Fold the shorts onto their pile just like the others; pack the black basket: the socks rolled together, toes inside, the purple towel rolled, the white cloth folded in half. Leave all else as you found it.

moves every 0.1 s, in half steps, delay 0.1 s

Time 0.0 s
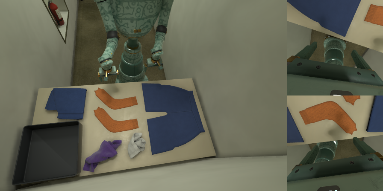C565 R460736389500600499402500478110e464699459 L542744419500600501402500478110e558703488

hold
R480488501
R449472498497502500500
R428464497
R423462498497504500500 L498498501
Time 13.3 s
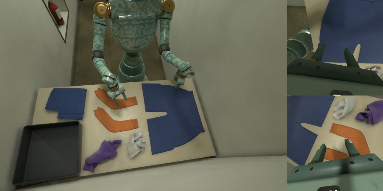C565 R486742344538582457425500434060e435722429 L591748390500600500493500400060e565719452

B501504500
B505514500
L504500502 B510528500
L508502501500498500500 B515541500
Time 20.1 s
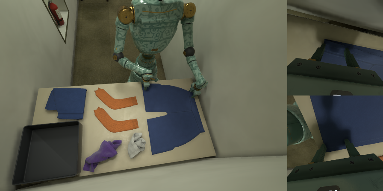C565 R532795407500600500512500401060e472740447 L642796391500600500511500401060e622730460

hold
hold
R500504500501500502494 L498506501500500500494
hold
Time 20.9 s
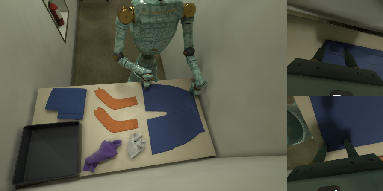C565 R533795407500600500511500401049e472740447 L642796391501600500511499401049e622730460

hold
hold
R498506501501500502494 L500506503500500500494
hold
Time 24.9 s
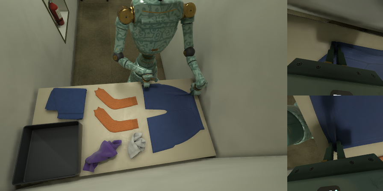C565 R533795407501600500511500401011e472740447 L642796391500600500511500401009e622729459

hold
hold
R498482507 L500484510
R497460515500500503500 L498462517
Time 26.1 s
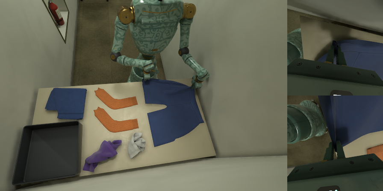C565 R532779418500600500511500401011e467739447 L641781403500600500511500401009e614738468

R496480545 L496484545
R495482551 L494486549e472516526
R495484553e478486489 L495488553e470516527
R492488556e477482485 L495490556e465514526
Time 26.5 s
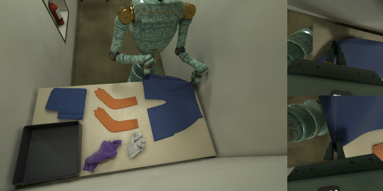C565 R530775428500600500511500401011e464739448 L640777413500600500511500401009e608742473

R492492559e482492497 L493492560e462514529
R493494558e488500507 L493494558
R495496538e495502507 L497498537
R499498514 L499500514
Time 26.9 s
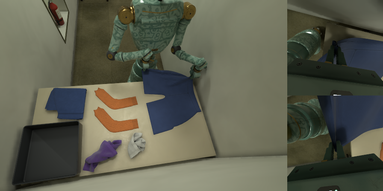C565 R529773440500600500511500401011e459737447 L638775425500600500511500401009e600745480

hold
hold
hold
L500498500
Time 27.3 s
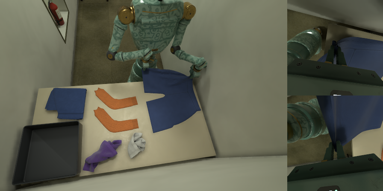C565 R529773441499600500511500401011e459737448 L638776425500600500511500401009e599745481

hold
hold
R503476487492500499500e499478467 L499498498497500500500
R507454476483500498500e501462442 L500496497492500499500
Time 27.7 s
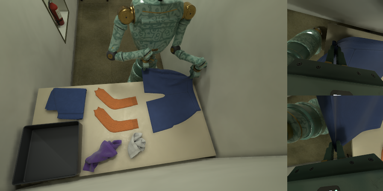C565 R529772440499600500511500401011e459737448 L638776425500600500511500401009e599745480

R507446471479500497500e504452432 L502496496490500498500
R507448468479500497500e507454437 L502496496492500499500
R506450466480500498500e510452443 L499496496490500500500
R508452465479500499500e513448443 L501496494490500500500
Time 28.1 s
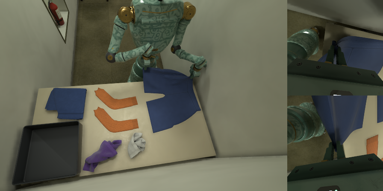C565 R531761434502599484511484402010e460728435 L638775424501600493511493401009e601746483

R509454464477500498500e510448450 L501496494492500499500
R508456462480500498500e508450457 L501498494492500499500
R508458460482500497500e508456465 L501496494489500499500
R508462460485500497500e507458468 L502496493489500499500
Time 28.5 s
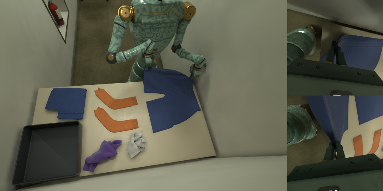C565 R532751425503595469511469406010e462717424 L638774422502599487511486402009e603747486

R508462457483500498500e507456471 L499498493492500499500
R509464454484500500500e505464478 L501496492492500499500
R510464453486500499500 L501496492489500499500
R510466453485500497500 L501498492489500499500
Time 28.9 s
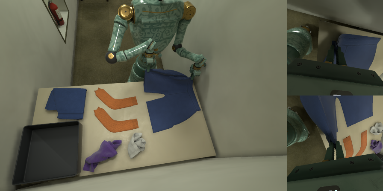C565 R535742414504590457510457410007e464707417 L639774420503598478511478403009e606748491

R509468451483500498500 L501496492492500499500
R509470448483500498500 L502496490492500499500
R511472444483500498500 L501496489492500499500
R511474447485500497500 L501496489492500499500
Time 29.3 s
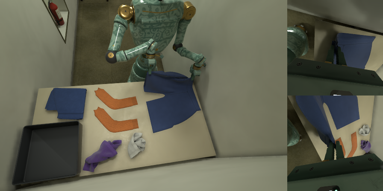C565 R537737405506585447510447416007e465705416 L639773418503596473511473404009e607749492

R506484469e501506502 L501498494494500499500
R501494489
R500498500498500501500
R498498501
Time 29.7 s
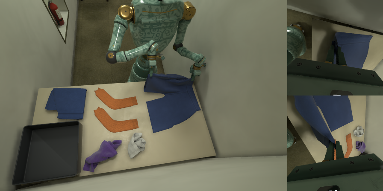C565 R538734399506582443509443418007e465706416 L639773417503595470511469405009e608749493

hold
hold
hold
hold
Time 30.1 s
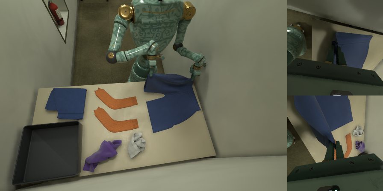C565 R538734399506582443509443419007e465705416 L639773417503595470511469405009e608749493

R498500501
hold
hold
hold
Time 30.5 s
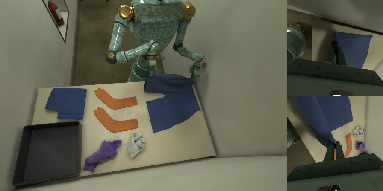C565 R538734399506582443509443419007e465705416 L639773417503595470511469405009e608749493

hold
B503500500
B507499500
L502500499 B512499500
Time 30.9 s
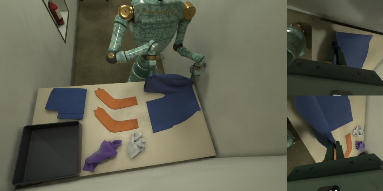C565 R538734398506582443509442419007e465705415 L639773416503595469511469405009e608749492

B516498500
B519498500
B522498500
B525497500
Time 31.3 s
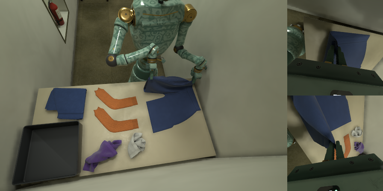C565 R539734390506582443509443419007e466705407 L640773408503595470511469405009e609749484

B527497500
B528497499
B529497499
B530497500
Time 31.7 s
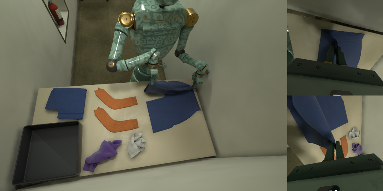C565 R540734377506582443509443419007e467705395 L641773396503595470511470405009e610749472

B530497500
B529497500
B527497500
B525497500
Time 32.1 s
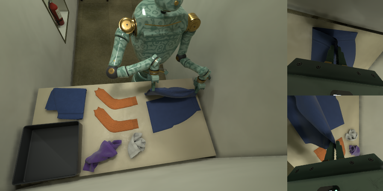C565 R541734366506582443509443419007e468705385 L643773384503595470511470405009e611749462

B523497500
B520498500
B516499499
B512499499
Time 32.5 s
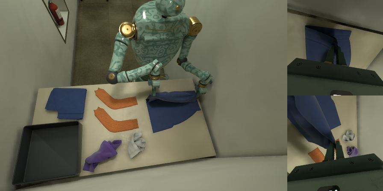C565 R542734357506582443509443419007e469705375 L643773375503595470511470405009e612749452

B508499500
B504499501
hold
hold
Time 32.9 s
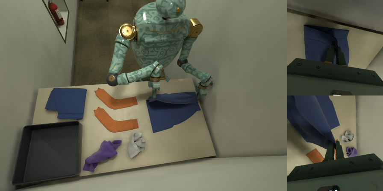C565 R542734354506582443509443419007e470705371 L644773372503595470511470405009e613749448

hold
hold
hold
hold
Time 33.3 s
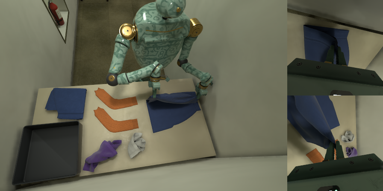C565 R542734354506582443509443419007e470705371 L644773372503595470511469405009e613749448

hold
hold
hold
hold
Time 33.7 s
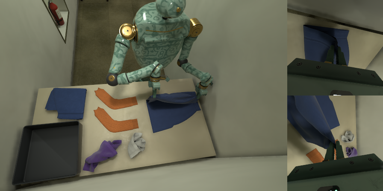C565 R542734354506582443509443419007e470705371 L644773372503595470511469405009e613749448

R500506500e498486491 L500506500
R500520500e497474477 L500520500e499522498
R500536500e497476468 L500536500e499538498
R500544500e501484470 L500546500e499546498
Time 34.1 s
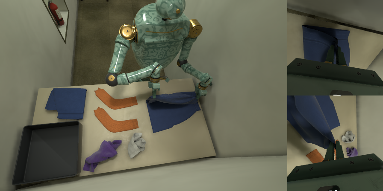C565 R542739354506582443509442419007e469702367 L644778372503595470511470405009e613753448

R500540500e504486473 L500542500e499544498
R500528503e505482478 L500530503e496538495
Re504472483 Le499520496
hold
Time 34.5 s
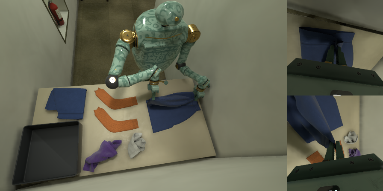C565 R542746354506582443509442419007e471698362 L644784372503595470511469405009e612761448

L500498500
hold
hold
hold
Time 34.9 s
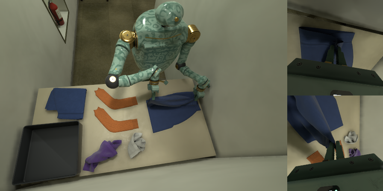C565 R542745354506582443509443419007e471697362 L644784372503595470511469405009e612761448

R503512479507500499500 L501500502504500499500
R508524460514500501500 L503500500507500496500
R509532451517500502500 L503500497510498497500
R510532453516500500500 L505500496510498497500
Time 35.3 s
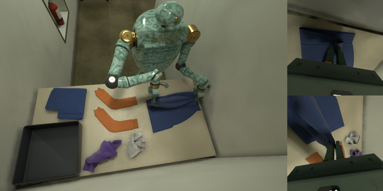C565 R544749348505586449510448415007e470699363 L644784372505596473510473404009e612761446

R511532457514500501500 L503502497510500497500
R511534460514500501500 L503502497509500495500
R511536460516500500500 L506502498509500495500
R509538461516500500500 L506502498510500497500
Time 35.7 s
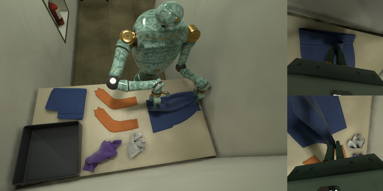C565 R546756339504591459510458410007e471703363 L645785371508598480510480403009e612760442

R508538462516500500500 L505502496510498497500
R509538464516500500500 L505502496511498494500
R509540467514500501500 L505504496509500495500
R509540470514498501500 L505504496510500497500
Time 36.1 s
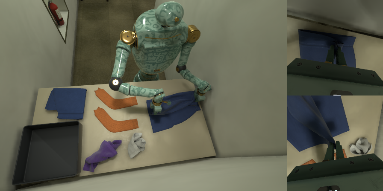C565 R548765331503595470510470405007e475707363 L646786370511599488511487401009e612758438

R509540470516500500500 L507504496510498497500
R508542472516500500500 L506504495509498495500
R510546474517500502500 L506506495507500496500
R508546475517500502500 L506508495506500498500
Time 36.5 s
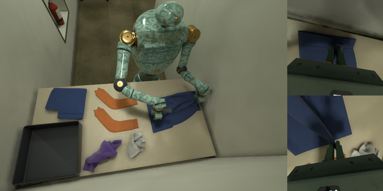C565 R550774324502598482511482402007e482711363 L647787369514599495511494401009e612757434

R509548477514500501500 L508512494505500496500
R508550478514500501500 L509512492506500495500
R508552478515500503500 L509514492506500495500
R508546481514500501500 L508514494505500496500
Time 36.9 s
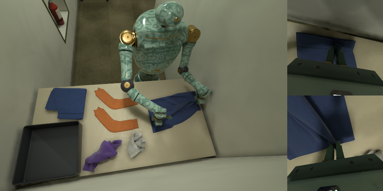C565 R552785319501600495511495401007e493715365 L649790367516599500511498401009e614756432

R505528491508500501500 L505508496
L503502500
R500500500
hold
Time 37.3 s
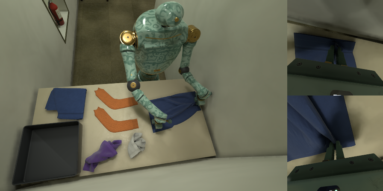C565 R553790317500600501511501401007e504717366 L650791367517598502511500401009e616756431

hold
hold
hold
R500498484494500499528 L500498484500498500529
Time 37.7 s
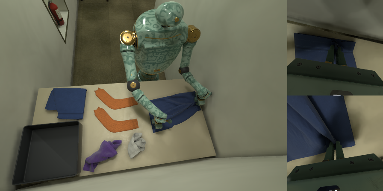C565 R553791317500600500511500401007e504717366 L650791367517598502511500401009e616756431

R503498466489500499531 L502496467501498502532
R506498456483500498500 L504496458e520480465
R506498456483500498500 L504496458500500500503e524480470
R507498461480500498500 L502494462
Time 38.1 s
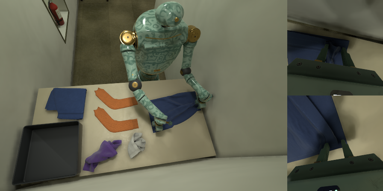C565 R554790309501600492511492401038e507716367 L651791360517599503512501401044e618753426

R506498464480500498505 L500494466
R506496469483500498500 L497492471
R505490475485500497500 L495488478497502500503
R505484481486500499500 L491480479
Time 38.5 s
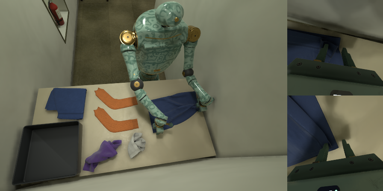C565 R555789301503597478511478403043e509715367 L651789352517599502512500401047e621748419

R504476483486500499504 L489474480497500500500
R506466485486500499500 L488468482
R505460488486500499500 L484464484497500500503
R506454492487500497500e473480486 L481458487
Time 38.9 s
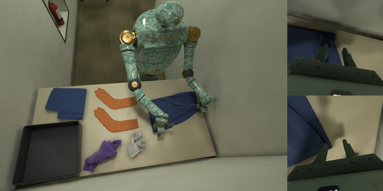C565 R556784298503595469511469406047e506714366 L648784348517599501511499401050e619746416

R505456493489500499500e474478488 L481460492497500500500
R503472497 L486474496
R502488499497500500503 L496490498
R500498500
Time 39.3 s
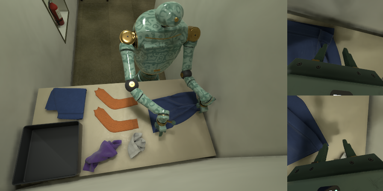C565 R557777297504593462510462408050e501710363 L645777346517599499511497401050e615745413

hold
hold
hold
R479494509503512497500 L493500511497514500503
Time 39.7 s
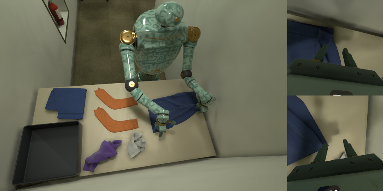C565 R557777297504593462510462408050e500710363 L645777346517599499511497401050e615745413

R459490516505524493503 L485500520496528501506
R453488518505528491500 L479498522494534499500e501526536
R454488520507528489500 L479498522494534499500e505524537
R457490520508528491500 L482500522496534501500e504522536
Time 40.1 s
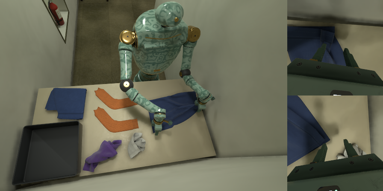C565 R548775301503594465490466407053e489710362 L641777351516598491488493401056e615750420

R457490520506530492500 L482500522496534501505e502520534
R458490522506530492500 L484498521496532501500e504518533
R461488522505528491504 L485498523496532501503
R464490522505528491500 L485500523496532501500
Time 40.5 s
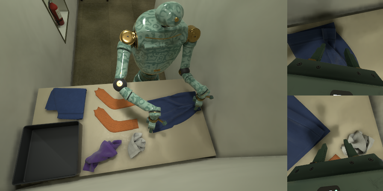C565 R540773304502595469470471409054e481709363 L638777355513598485467490406064e615753426

R465490524506528492500 L484500521494534499503
R468490524506528492500 L485500520494534499500
R471488524506530492503 L487500521496532501503
R474490524506528492500 L488498520496532501500
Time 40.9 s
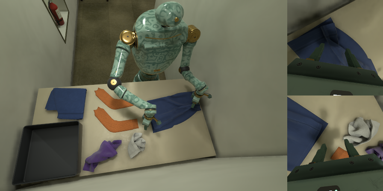C565 R533771309502596472449477417060e472708364 L635777359508597478444486418070e617756433

R474490524505528491500 L488498520496532501504
R475490526504530492500 L489500522495532497500e529508538
R478490526502530493503 L492502525492532491504e534508544
R479488528502528493500 L493506526493532488500e532506549
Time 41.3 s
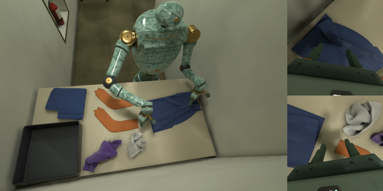C565 R527769315503597474431483430063e465707366 L632777364504596473426485434078e621758440

R479488528501528492500 L492508525493530488504
R478490526501530492500 L492512525493530488500
R479492528502530493503 L493516524493530488504
R482490528502530493500 L494518521494530489500
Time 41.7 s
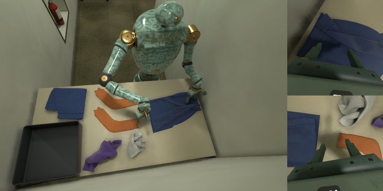C565 R523767320503597474416489447066e458705369 L631779369506594466412489454086e628759451

R482490528502530493500 L494520518494530489504
R483490530502528493500 L495522512491530489500
R486490530501528492503 L496528508491530489500
R489490530499530493500 L498542501496520493500
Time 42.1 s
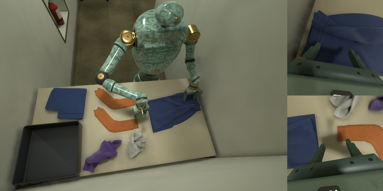C565 R519765327503597475406494466069e452704371 L630784372505591460403495476090e635758461

R490490529501528494500 L502550496499508496500
R494494518502516496500 L500534497
R497498505502506499500 L500512500
hold
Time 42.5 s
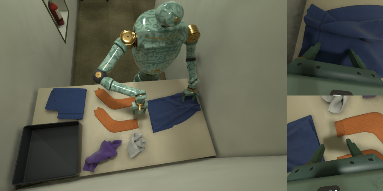C565 R517763331503597474402498482069e449703373 L630792372505591459402498482090e638757464

hold
hold
hold
L503498485
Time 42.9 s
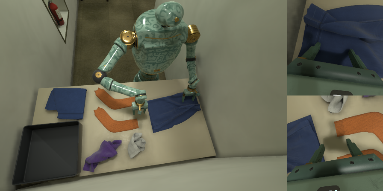C565 R517763331503597475402498482069e449703373 L630792372505591459402498482090e638757465

L506498469
L508500462
L506498464498500501500
L505498465
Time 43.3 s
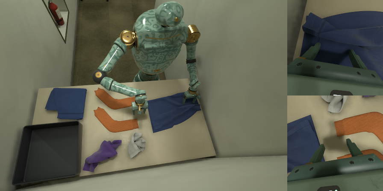C565 R517763331503597475402498482069e449703373 L631792365505591458402497482090e638757458

L505498465
L505498462
L505498462
L505498465
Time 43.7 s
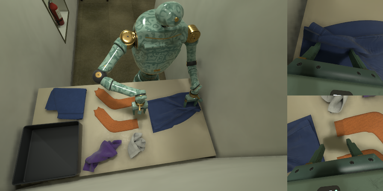C565 R517763331503597475402498482069e449703373 L632792357505591458402497482090e637756450

L503498466
L502500465
L503500463
L503498463
